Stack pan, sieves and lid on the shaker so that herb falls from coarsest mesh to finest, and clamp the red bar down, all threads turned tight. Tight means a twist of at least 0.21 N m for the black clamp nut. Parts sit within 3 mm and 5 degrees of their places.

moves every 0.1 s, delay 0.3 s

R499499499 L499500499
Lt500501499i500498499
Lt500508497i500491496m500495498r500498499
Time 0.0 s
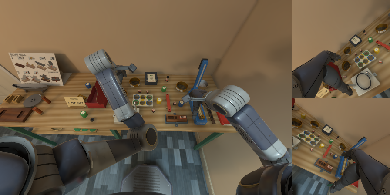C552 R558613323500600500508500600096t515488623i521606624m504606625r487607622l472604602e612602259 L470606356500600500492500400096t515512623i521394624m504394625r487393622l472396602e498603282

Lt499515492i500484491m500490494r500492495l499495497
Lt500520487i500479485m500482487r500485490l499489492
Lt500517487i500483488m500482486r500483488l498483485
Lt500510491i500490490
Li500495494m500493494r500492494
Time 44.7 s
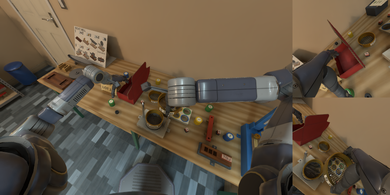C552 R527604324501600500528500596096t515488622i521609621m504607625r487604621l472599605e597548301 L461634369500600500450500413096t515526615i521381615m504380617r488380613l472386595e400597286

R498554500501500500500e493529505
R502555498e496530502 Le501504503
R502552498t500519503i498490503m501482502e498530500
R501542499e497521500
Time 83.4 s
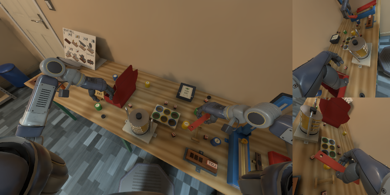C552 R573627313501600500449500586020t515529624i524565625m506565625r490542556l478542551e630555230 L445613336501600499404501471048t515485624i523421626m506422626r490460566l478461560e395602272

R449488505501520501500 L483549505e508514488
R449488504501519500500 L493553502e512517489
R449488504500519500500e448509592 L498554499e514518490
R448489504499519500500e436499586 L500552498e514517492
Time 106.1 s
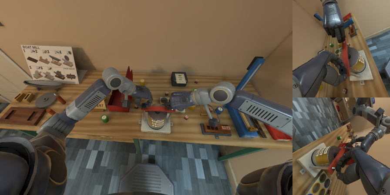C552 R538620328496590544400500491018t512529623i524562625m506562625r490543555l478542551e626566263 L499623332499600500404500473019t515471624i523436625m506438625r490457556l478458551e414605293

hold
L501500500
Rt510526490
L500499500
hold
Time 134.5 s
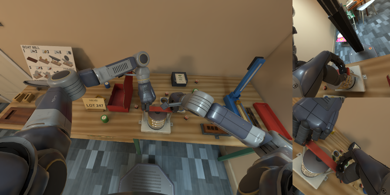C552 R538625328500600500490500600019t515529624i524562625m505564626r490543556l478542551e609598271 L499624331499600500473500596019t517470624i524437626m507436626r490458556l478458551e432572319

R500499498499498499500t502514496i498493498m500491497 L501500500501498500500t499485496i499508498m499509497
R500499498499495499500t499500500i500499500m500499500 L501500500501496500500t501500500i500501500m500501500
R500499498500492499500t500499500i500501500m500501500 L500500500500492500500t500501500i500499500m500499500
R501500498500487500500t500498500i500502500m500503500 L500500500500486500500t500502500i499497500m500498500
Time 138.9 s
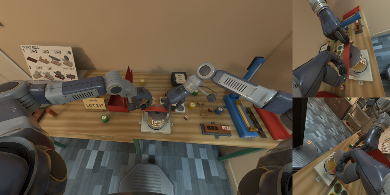C552 R538625328500600500402500482020t514528624i523564625m506563625r490540559l479540553e615566283 L499625331498600500406498465020t516473624i524438625m506439624r491460559l479460554e400569302

R500499499500531500500e504465493 L500499499500532500500r499499499l500499499e517505513
R500499499500529500500 L500499499500530500500
R500500498500528500500r500501499l500501499 L500499500500529500500
R500499497500527500500e496483502 L499499499500528500500r500498499l500499499
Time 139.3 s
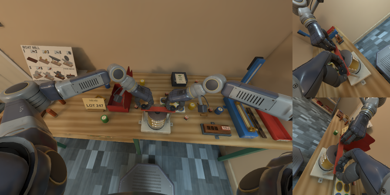C552 R538624328500600500407500536020t514529624i523564625m506563625r490541557l478541552e622559274 L499624331500600500402500518020t516473624i524438625m506439624r491459557l479460552e404572305

R499500497500527500500e502512500 L499499499500527501500e525496516
R499500498500527500500e506536498 L500499500500527501500
R499500498500530500500e501553501 L500499500500529501500
R499500498499538500500e491555511 L499499500500537501500
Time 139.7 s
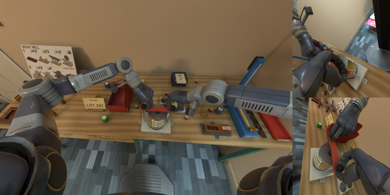C552 R538624328500600500429500570020t514529624i523564625m506563625r490542556l478542551e621546273 L500624331500600500418500557020t516472624i524437625m506439624r490458556l478459551e413573310

R500499499500544500500 L499499500500543501500t499476492
R500499499501531500500 L499499500500530500500
R499499499500513500500 L499499500500512500500
hold
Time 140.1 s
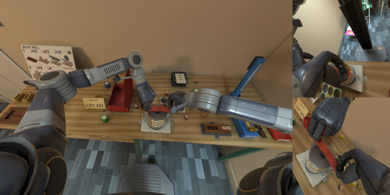C552 R538625328499600500471500596020t514529624i523564625m506563625r490542556l478542551e621565274 L499625331499600500456500590020t517472624i524437625m506439624r490457556l478458551e424571317

R499499499500500499500t505525491r500501500 L500499500
hold
hold
R500499498500498500500t504521493i499489497m499488495 L500499500500498501500t498481494i498511496m500510496
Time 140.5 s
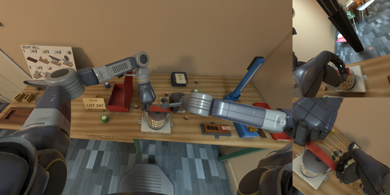C552 R538625328499600501491499600020t514529624i523564625m506563625r490542556l478542551e617571279 L499625331500600500473500596020t516472624i524437625m506439624r490457556l478458551e431570319

R500499498500496500500t501508498i500496499m500495498 L500499500501496501500t499492498i499504499m500504499
R499499499500493500500t500499500i500501500m500501500 L500499500501492500500t500501500i500499500m500499500
R499499499500488500500t499498500i499502500m501502500e506490493 L500499500501487500500t500502500i500498500m500498500e489500497
R499500498499476500500t499497500i499503500m500503500 L500500499500476500500t500503500i500497500m500498500
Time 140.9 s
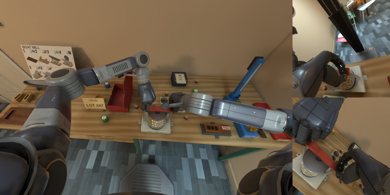C552 R538625328500600501488499599020t515529624i524565625m506563625r490543556l478542551e617571279 L499625331499600499472500596020t516472624i524437625m506438625r490457556l478458551e432570319

R499500498499464499500t500496500i500504500m500504500e513468484 L499500499500464500500t500504500i500497500m500497500e470505488
R499499498500462500500t500496500i500505500m500506499r500500503l500499501e509460489 L498499499500461500500t500505500i500495500m500494500r500501502l501502502
R500498499501465500500i500503500r500499504l501498505 L498499498501465500500t500502500r500502506l500502505
R501499500501468500500i500501500m500503500r500496505l500498503 L499500498501468500500t499500500m500496500r500501504l500501504
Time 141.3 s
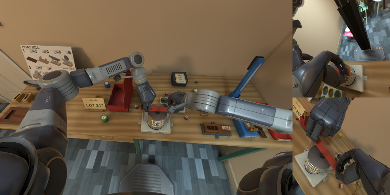C552 R538625327500600500461500592026t515526624i523567625m506567626r490543556l478542551e620567274 L499624331499600500446500584026t516475624i524434625m506436625r490457556l478458551e426571317

R501500501500469500500r500498505l501498505e500505500 L500500499500469500500r500503504l500499504e487505491
R500500500500467500500m500499500r500500504l500499504e499535501 L500499500500467500500r500502504l501500504e477497486
R499499499500463501500r500501503e495555503 L500499499501463499500l501501504
R499499498500461501500r500500502l500500502e488548511 L499499498501462499500t500500501
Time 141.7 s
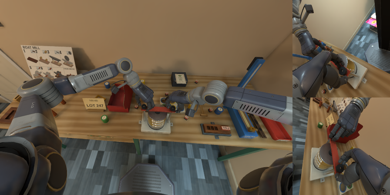C552 R538625328501600501421500561034t515523624i523571625m506572625r490540561l478540554e623554272 L499625331499600500411499546034t515478624i524429625m506430625r490459560l478460555e413573310

R499499497500462500500r500500502l501500502 L499500498500463499500r500499501
R499500498500463499500 L499500499500464500500r500499501e491490494
R499500500500464499500r500500501 L499500499500464500500r500499501
R500500500501463500500 L500499499500463500500
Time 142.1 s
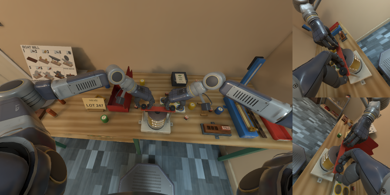C552 R538625328499600500401499511034t515523624i523571625m506571625r490541565l478539559e621571273 L499624331499600500400499494034t515478624i524429625m506429625r490461564l479461559e402569304

R500500499501463500500e478495529 L501499499500463500500r500500501
R500499498500461499500 L501500499501461500500
R500499499500456499500e469484534 L500499500501455500500
R500500499500451500500 L500498500501450500500
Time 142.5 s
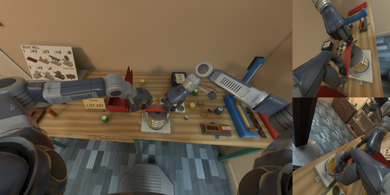C552 R538625328499600500410500457034t515523624i523571625m506571625r490541566l479539560e613574284 L499625331499600499418499443034t515478625i524429625m506429625r490460565l479461559e400566303

R500500499501448500500e462485531 L500499500501447500500
R500500499500452499500e464480526 L500500500501451500500
R500499499500471499500e478481515 L500499499501470501500
R500499499
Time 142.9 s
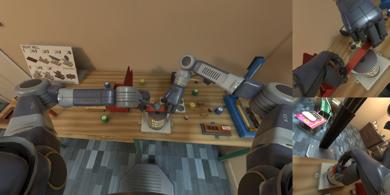C552 R538625327500600500457500410034t515523624i523571625m506571625r490541566l479539560e601568298 L499624331500600500472500404034t515478625i524429625m506429625r490460566l479461559e411573309

L499500498500498501500
hold
hold
hold
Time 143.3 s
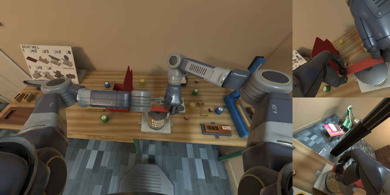C552 R538624327500600500491500400034t515523624i523571625m506571625r490541566l479539560e591561304 L499624331499600501508501400034t515478625i524429625m506429625r490460566l479461559e424578315

Lt500498500i500501500
Rt500504500i500496500m500496500 Lt500494500i500505500m500505500
L500499499500501500500t500494500
R500499499500501500500i500496500m500496500 Lt500494500i500505500m500505500
Rt500499500i500496500m500495500 L500499499500501500500t500499500i500505500m500505500
R500500499500502500500i500496500 L500500499500502500500i500505500m500505500
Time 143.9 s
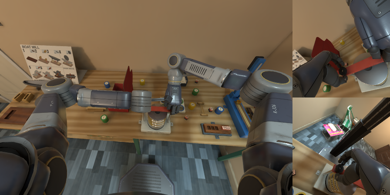C552 R538624328500600500491500400032t515523624i523570625m506570625r490541566l479539560e591561304 L499624331499600501509501400030t515476625i524431625m506430625r490460566l479461559e425578315

R500500498500503500500i500496500m500495500 L500500499500503500500m500499500
R500499498501505500500i500501500m501500500 L500500499500506500500t501486496i499504498m500504498r500500499l500500499
R500499499501511500500t501511498i500496499m500496498r500500499l500500499 L500500499500511500500t502475492i498508497m500509496r500500497l500500498
R500500500500528500500t502521494i499491497m500491496r500500497l500500497e518505488 L499500499500527500500i498509497m500510496l501500497e469489488
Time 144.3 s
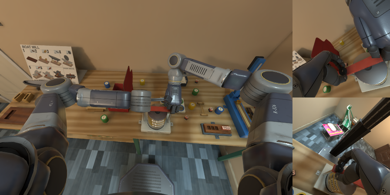C552 R538624328500600500489500401025t515525624i523565625m506564625r490541566l479539560e591562304 L499624331499600500507500400023t515474625i524436626m506436626r490460566l479461559e424577315

R500500499500544500500 L499499500500544500500i498510497m500510496r500500497
R500499499500551500500t502518495m499490496r500500497l501500497e536507472 L499499500500551500500t501475491i498511496m500511495r500500497l501499497e452481474
R500499499500550501500t503519495i498491498m499489496r500500497l501501497 L499500499500551499500t501471489i498513495m499513494r500500497e462470478
R500499499500544501500t503522493i498490497m499488495 L499500500500545499500r500500497l500500498
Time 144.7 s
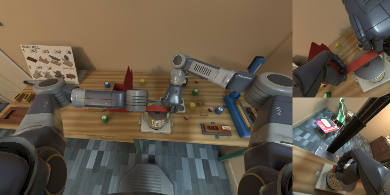C552 R538624328501600501467501405022t514527624i524563625m506563625r490541565l479539559e596563302 L499624331499600500485500401020t516471624i524437625m506436625r490460564l479461558e417575312

R500499499500538500500t503518495i499492497m500490496r500500497l500500498e524501473 L499499500500538499500m499513495r500500497l500500498
R500500499500535500500t503519495i499491497m500489496l500500498 L499499501500534499500i498513496l500500498
R500500499500534500500r500501497l500500498e518493477 L499499501500534499500
R500499499500534500500t503522493i498490497m499488495l500501498 L499499501500535499500t500472489r499499498l500499498
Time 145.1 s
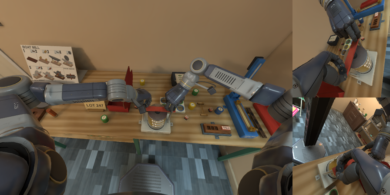C552 R538625328500600500413500451020t514528624i523562625m506563625r490541561l479540555e611566289 L499625331499600500423499436019t517471624i524437625m506436625r491460560l479460555e402564304

R500499499500534500500t504525491i498489496m499486494r499501498e514485480 L500499501500535499500e509516506
R500500499500533500500t504526491i498488496r499501498l500501499 L500499501500534499500
R500500499500531500500t504522492i498490496m499487494l500501499e505468491 L501499501500532499500t499473489r500498499l500499499e516514511
R501500499500530500500t504524492i498489496m499486494r500501499 L501499501500530500500
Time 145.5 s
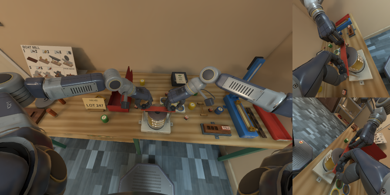C552 R538625328501600500400501501020t514528624i524562625m507564625r490541558l479540552e619563278 L499625331500600501401500483019t517470624i524437625m505436625r490460558l479460552e400563303

R501500499500529500500t504525491i498488496m499485493r500501499 L501499501500529500500
R500500498500527500500e493470504 L501499501500528500500e522504514
R500500498499526500500e497493503 L501499501500527500500t498473490r500499500
R500500498499526500500e503523500 L501499500500527500500
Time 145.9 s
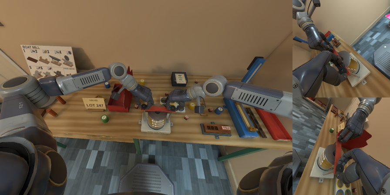C552 R538625328500600500411501546020t515528624i524563625m507564625r490542556l478541551e622551274 L499625331501600500405500530019t517470624i524437625m505436625r490458556l478459551e407569307

R500500498500527500500e505543499 L501499500500527500500
R500500498500533499500 L501499500500532500500
R500500498500541499500e489547517 L501499500500540500500e541495518
R500500499500539499500 L502499500500538500500t497473490
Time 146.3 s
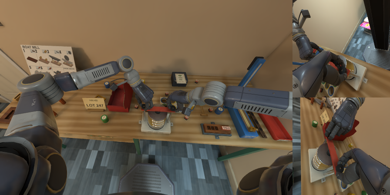C552 R538625328500600499436501577020t514528624i524562625m507564625r490543556l478542551e621548273 L499625331501600500425501566019t517470624i524437625m505436625r490457556l478458551e416570313

R501499499500523500500 L502499500500522500500
hold
Rt505523492m498485494
hold
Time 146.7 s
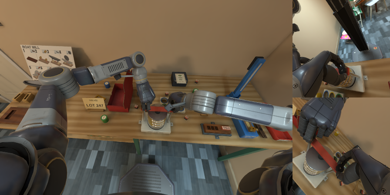C552 R538625328499600500484500599020t514529624i524562625m507564625r490543556l478542551e618566279 L499625331501600499467501594019t517470624i524437625m505436625r490457556l478458551e429568319

Rt503514496i498493498m499491497 Lt498484495i498509497m500509496
R500500498500498499500t499503500i500499500m501499500 L502499500500498500500t500497500i500502500m500502500
R500500498500495499500t499499500i500501500m501502500 L502499500501495500500t500501500i500499500m500499500
R500500498500491500500t499498500i500502500m501503500 L501499499501491500500t500502500i500498500m500498500e493500498
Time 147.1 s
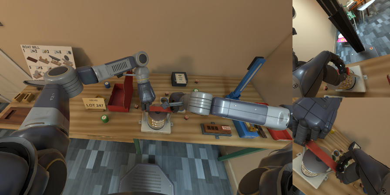C552 R538625328499600500490500600020t516528624i524563625m506563625r490543556l478542551e618567280 L499625331501600499473502596019t516470624i524437625m505435625r490457556l478458551e431568319

R500500499500485500500t499497499i500503499m501503499 L501500499500484500500t499503499i500497499m500497499
R500500499499473500500t499495500i500505500m501505500r500499501l500499501e511482484 L500500499500473500500t499506500i499494500m500494500r500501501l500501501e477502492
R500500498499464500500t500497500i500505500m500505500r500497503l501498503 L500499499500464500500i499495500m500496500r500502504
R500499499500463501500m499503500r500498506l501498505e505460490 L499498498500463500500l500501504
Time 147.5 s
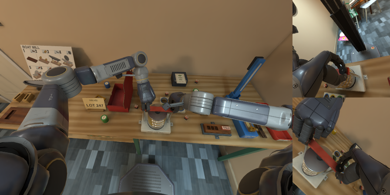C552 R538625328500600500483500599024t515527624i524565626m506566626r490543556l478542551e618566279 L499625331501600499466501594023t516472625i525434626m505433626r490457556l478458551e429568319

R499498500501467501500r500499504 L499499498500467500500i500499500m501500500r500501507
R500498501501470500500r500500503 L499500499500470500500i500501500l501501506e477499487
R500500501501470500500r500500502l500500502 L499500499500470500500r500500504
R500499500501466501500r500500502e502541499 L499499499500467500500r500500502l501501504e476491485
